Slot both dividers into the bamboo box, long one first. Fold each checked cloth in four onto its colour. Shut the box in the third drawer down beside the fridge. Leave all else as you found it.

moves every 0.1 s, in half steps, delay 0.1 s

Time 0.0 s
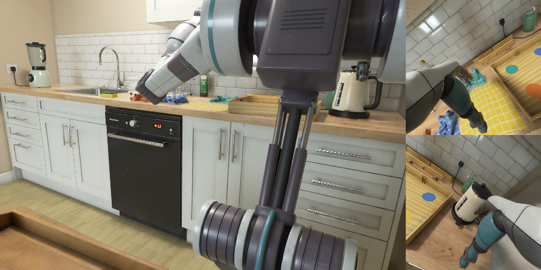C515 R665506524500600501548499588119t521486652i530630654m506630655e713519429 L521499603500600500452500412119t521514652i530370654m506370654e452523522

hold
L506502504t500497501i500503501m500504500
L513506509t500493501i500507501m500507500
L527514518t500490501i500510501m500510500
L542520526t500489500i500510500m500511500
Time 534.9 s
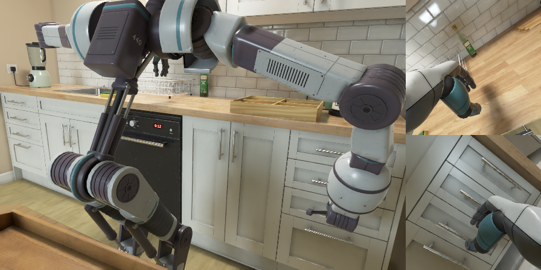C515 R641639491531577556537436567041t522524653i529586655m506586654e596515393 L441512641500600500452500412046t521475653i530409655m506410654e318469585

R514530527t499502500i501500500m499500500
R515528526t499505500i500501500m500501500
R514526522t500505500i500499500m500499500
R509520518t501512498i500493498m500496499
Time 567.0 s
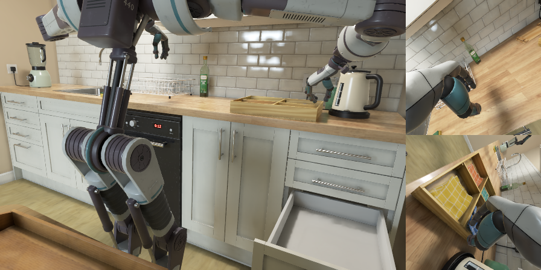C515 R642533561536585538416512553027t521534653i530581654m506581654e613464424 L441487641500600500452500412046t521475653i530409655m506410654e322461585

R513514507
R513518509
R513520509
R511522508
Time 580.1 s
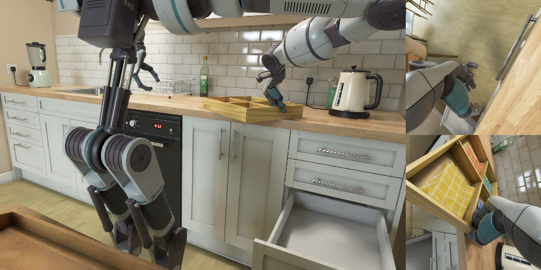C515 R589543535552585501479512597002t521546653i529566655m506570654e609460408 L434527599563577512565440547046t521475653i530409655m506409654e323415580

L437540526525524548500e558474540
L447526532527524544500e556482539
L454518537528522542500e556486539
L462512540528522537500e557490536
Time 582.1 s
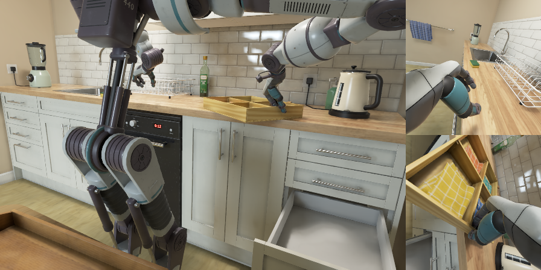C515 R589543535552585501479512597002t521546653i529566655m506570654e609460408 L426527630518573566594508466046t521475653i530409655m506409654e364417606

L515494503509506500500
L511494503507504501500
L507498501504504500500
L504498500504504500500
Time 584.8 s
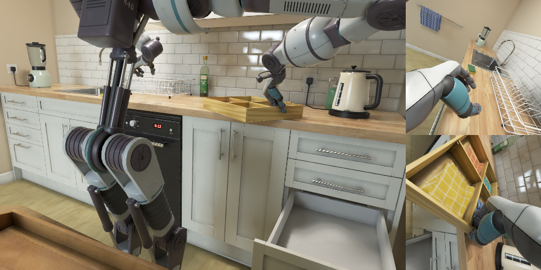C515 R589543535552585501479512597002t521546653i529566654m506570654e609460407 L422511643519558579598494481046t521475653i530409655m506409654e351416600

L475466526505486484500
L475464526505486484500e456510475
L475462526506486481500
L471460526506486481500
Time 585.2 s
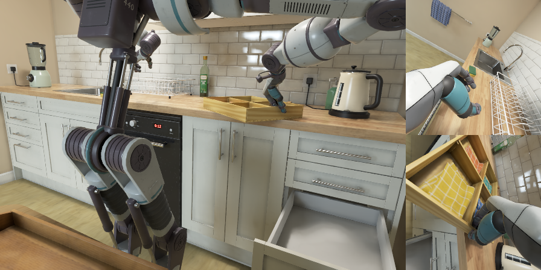C515 R589543535552585501479512597002t521546653i529566654m506570653e609460407 L417503649518553583598482491046t521475653i530409655m506409654e341416595

L469456527505484479500
L468458525505484479500
L467458524506484477500
L464458525508484476500
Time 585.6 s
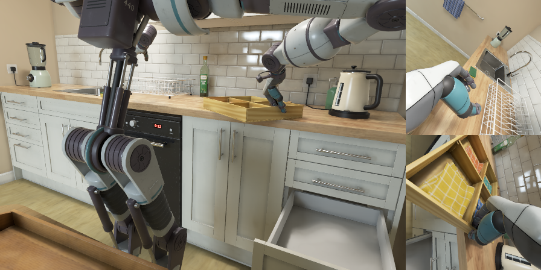C515 R589543535552585501479512597002t521546653i529566654m506570654e609461407 L409492656515546587594465502046t521475653i530409655m506409654e328420586

L461456525507484474500
L460456523506484472500
L460456523506484472500
L457456522506484472500
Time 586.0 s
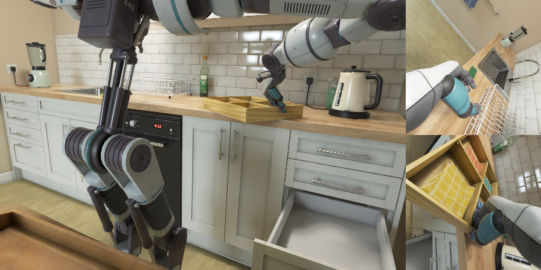C515 R589543535552585501479512597002t521546653i529566654m506570654e609461407 L401484660513540590585449510046t521475653i530409655m506409654e319425580

L456456520507484470500
L455458517509484469500
L452458516508484467500
L452458516507484465500
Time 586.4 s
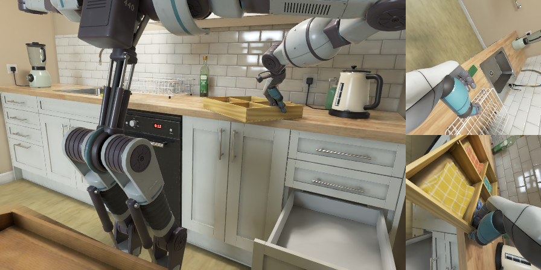C515 R589543535552585501479512597002t521546653i529566654m506570654e609461407 L390472665510532594567428518046t521475653i530409655m506409654e308437569

L451460514507484465500
L450462512507484465500
L449464510508486462500
L449466510509486461500
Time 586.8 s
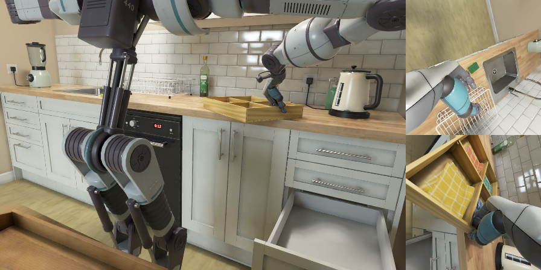C515 R589543535552585501479512597002t521546653i529566654m506570654e609461407 L381464668507526596546413520046t521475653i530409655m506409654e303446563

L448470509509486460500
L450472508508488458500
L450474508508488458500e495584473
L451478505508488458500e502588477
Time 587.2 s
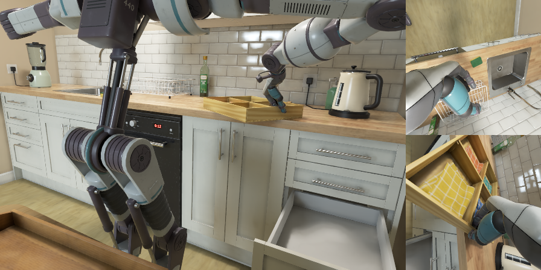C515 R589543535552585501479512597002t521546653i529566654m506570654e609461407 L369457670504519598515403518046t521475653i530409655m506409654e299461556

L452482507508490458500e508588480
L453488504507490456500e513590482
L454486503509490455500e520590486
L457490504509492453500e529592490
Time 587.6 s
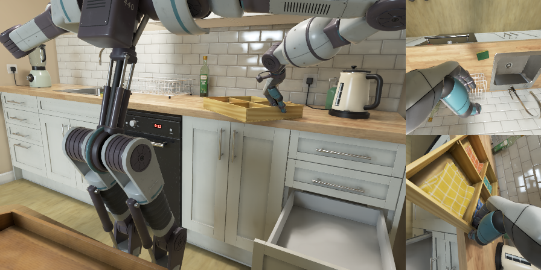C515 R589543535552585501479512597002t521546653i529566654m506570653e609460407 L359453671502513599481403513046t521475653i530409655m506409654e300480552

L460494505509492453500e535594493
L462498506509494453500e542592499
L464502505508494453500e548590502
L467504506507496452500e557588507
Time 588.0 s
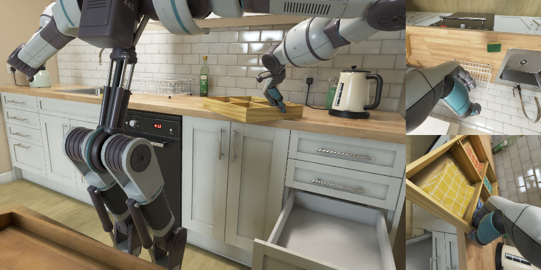C515 R589543535552585501479512597002t521546653i529566654m506570654e609461407 L348452671500507600444418505046t521475653i530409655m506409654e310505551

L472504507509496451500e563584508
L478510509509496451500e569582512
L482514509509498451500e575578515
L488514511509500448500e583574518
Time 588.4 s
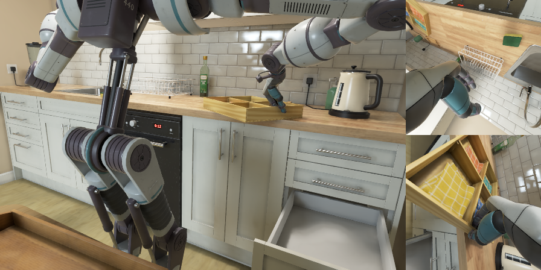C515 R589543535552585501479512597002t521546653i529566654m506570653e609461407 L343453673499502600420440500046t521475653i530409655m506409654e321518553

L490514512509500448500e590568522
L495516512508500449500e594560526
L499508512508500449500e598550533
L498490505506500450500e597536540
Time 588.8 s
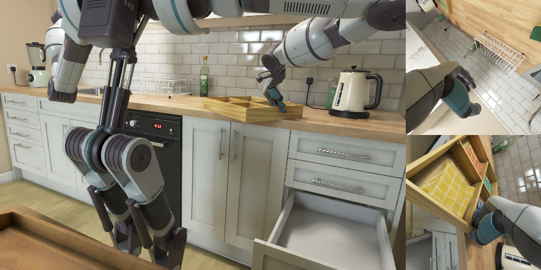C515 R589543535552585501479512597002t521546653i529566654m506570653e609461407 L341456675499496600402480498046t521475653i530409655m506409654e345535560

L499474498504498451500e593520547
L499466494503498453500e593510549
L502468495503500453500e592504552
L504470495501502454500e592498552
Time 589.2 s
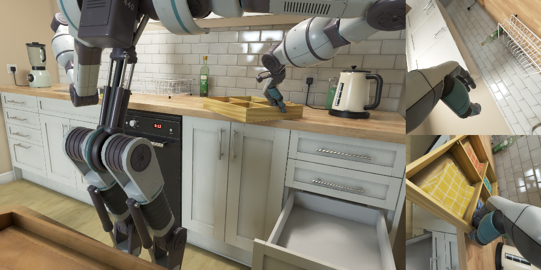C515 R589543535552585501479512597002t521546653i529566654m506570654e609460408 L340450674497494600401512498046t521475653i530409655m506409654e360537567

L507470496501504454500e593490551
L512468496501506454500e595484550
L514470497502508456500e594478548
L517472498502510456500e593474547
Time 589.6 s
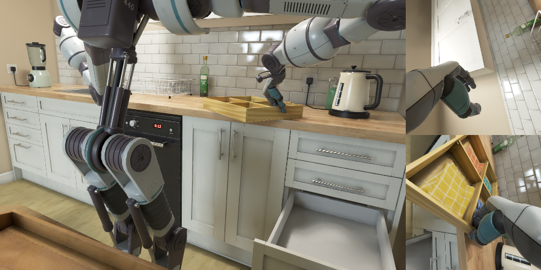C515 R589543535552585501479512597002t521546653i529566654m506570653e609461407 L342444673499494600411546502046t521475653i530409655m506409654e380535579

L517470498502510456500e594466544
L522470500502512456500e593462542
L526468498503514458500e591456541
L529468499502516461500e589452538
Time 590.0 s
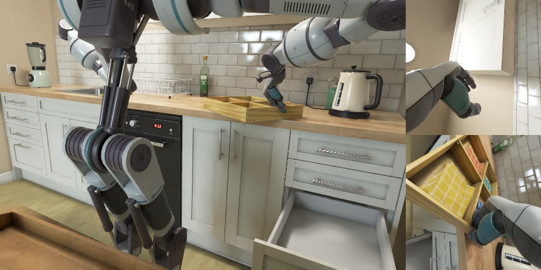C515 R589543535552585501479512597002t521546653i529566654m506570653e609461408 L347438673506492599431572510046t521475653i530409655m506409654e400528589

L530464498502518461500e587444534
L530464498503518462500e585440531
L532464497503520462500e583438527
L529464496504520464500e580436524
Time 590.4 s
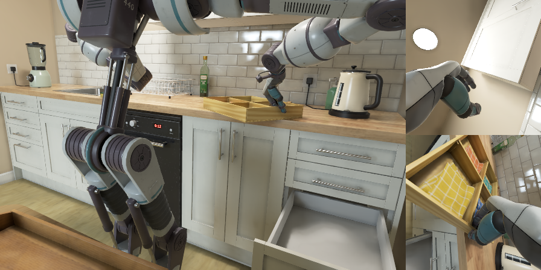C515 R589543535552585501479512597002t521546653i529566654m506570653e609461408 L354431673516486598457588520046t521475653i530409655m506409654e419516596

L519470493503516467500e574432521
L496488488502508470500e567432517
L479502486503502471500e560432516
L475512486505500470500e555432515
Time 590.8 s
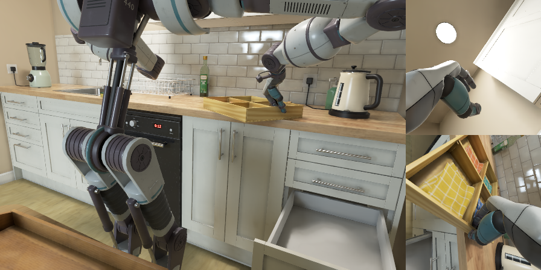C515 R589543535552585501479512597002t521546653i529566654m506570653e609461408 L356427670521477595485595526046t521475653i530409655m506409654e438498602

L479512490506498472500e553430511
L487512493507498474500e552430505
L492512493507498474500e548430502
L499516494507500474500e547432500
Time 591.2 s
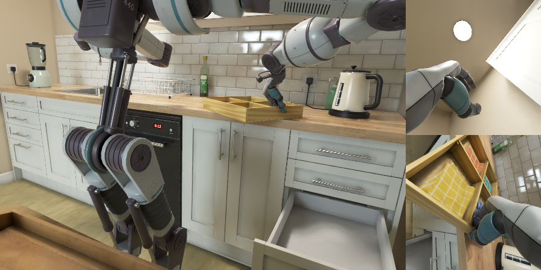C515 R589543535552585501479512597002t522546653i529566654m506570654e609461407 L353429668515469594502595531046t521475653i530409655m506409654e446487603

L504516495505500475500e547432499
L509516500503502476500e543432496
L514514502504502478500e541432492
L519514502504502478500e538434492
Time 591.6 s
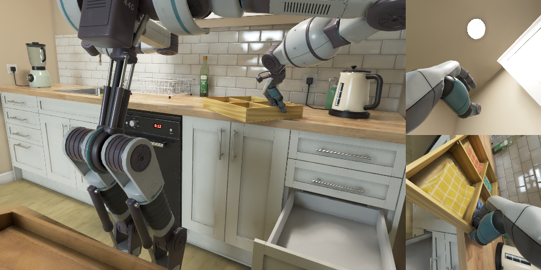C515 R589543535552585501479512597002t522546653i529566654m506570653e609461407 L354433668510462592520591535046t521475653i530409655m506409654e456472603

L520516503504500478500e538436487
L517518507505494479500e536440486
L515518512503488480500e535440484
L513526516501482479500e536444482
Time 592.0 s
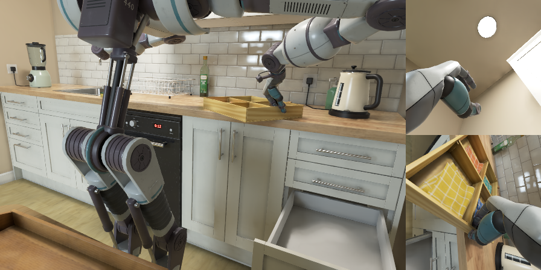C515 R589543535552585501479512597002t521546653i529566654m506570653e609460408 L358437669501457590534585540046t521475653i530409655m506409654e464458601

L514526518498478479500e534444478
L515530517495476478500e533446476
L518530518494478479500e531448477
L523532518492482480500e527452477
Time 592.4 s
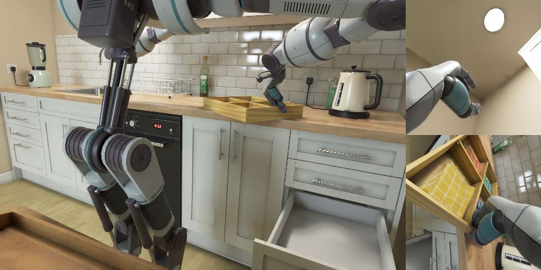C515 R589543535552585501479512597002t521546653i529566654m506570653e609461408 L361444673477461589541579545046t521475653i530409655m506409654e473444595

L525530519491484482500e524452477
L529528517491484482500e522454477
L531528516489486483500e524458477
L531528513487488484500e520464478
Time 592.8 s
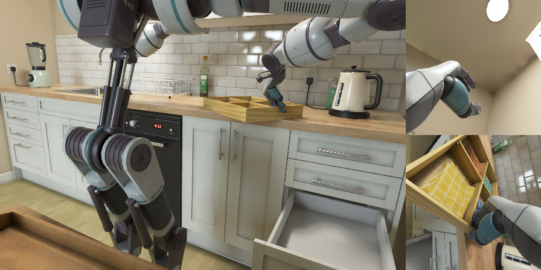C515 R589543535552585501479512597002t521546653i529566654m506570653e609460408 L366451676464469588545577545046t521475653i530409655m506409654e476436592

L531524513488490486500e519462477
L533524512488492486500e516466478
L533522512489494488500e516466478
L532522510489494488500e514470479
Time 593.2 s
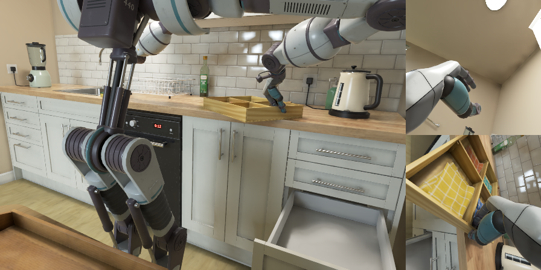C515 R589543535552585501479512597002t522546653i529566654m506570653e609461407 L372457678455481587550576543046t521475653i530409655m506409654e480429587

L530518510490496489500e514472479
L529516508490496489500e510478484
L526516507489496492500e510478484
L525512505492498493500e510478484
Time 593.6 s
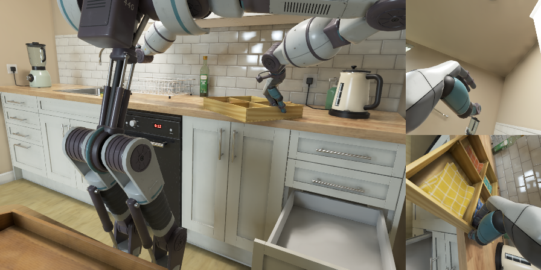C515 R589543535552585501479512597002t521546653i529566654m506570653e609461408 L379461680450491586554574539046t521475653i530409655m506409654e483423583

Rt507530487i500485494 L522510504493498495500
L518512504493498495500
L515508503495500496500
L513506503495500496500
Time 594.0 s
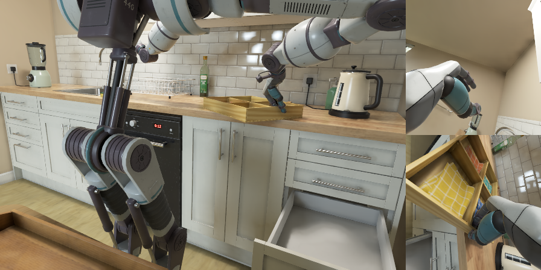C515 R589543535552585501479512597002t521546653i529566655m506570654e609461408 L383464681449497586557574536046t521475653i530409655m506409654e485420580

L510504502
L505502502
hold
hold
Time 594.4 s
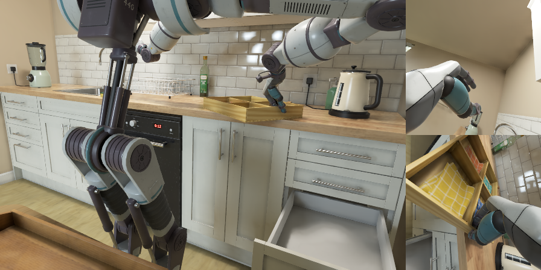C515 R589543535552585501479512597002t521546653i529566655m506570654e609461407 L385465682449500586558574535046t521475653i530409655m506409654e486419579

hold
L488502499t500497500i500503500m500502500e487488509
L474508498t500494500i500506500m500505500e472482521
L451516496e449474537
L432524494t500495500i500505500m500505500e427468551
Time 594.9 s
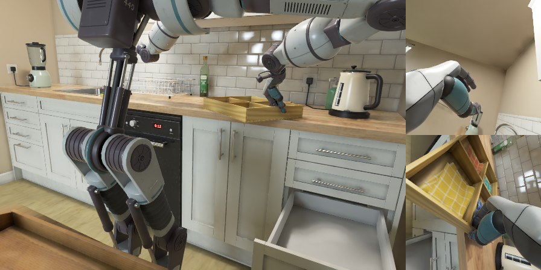C515 R589543535552585501479512597002t522546653i529566655m506570654e609461408 L383465681449499586558574535040t521473653i530412655m506412654e483417581

L419526494t500498500m500501500e401460562
L414530495498500501500t501490498i500507498m500503499e383462566
L414530495t500499500i500501500m500501500e382470560
L416528494t500496499i500503499m500502500
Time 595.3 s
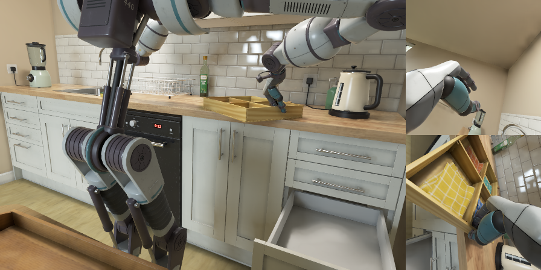C515 R589543535552585501479512597002t522546653i529566655m506570654e609460407 L368471680448500585557574535029t522467653i530418654m506416654e463410594

L420526494t499503501i500497501m500500501
L431526493
L448516495t500503501e468518521
L467510497
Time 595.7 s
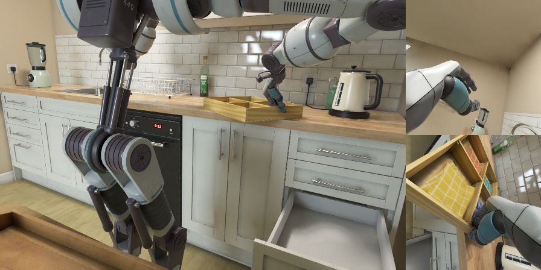C515 R589543535552585501479512597002t522546653i529566655m506570653e609460407 L351477679449500586557574535028t521466653i530418655m506417655e450413602

L484504499
hold
hold
hold
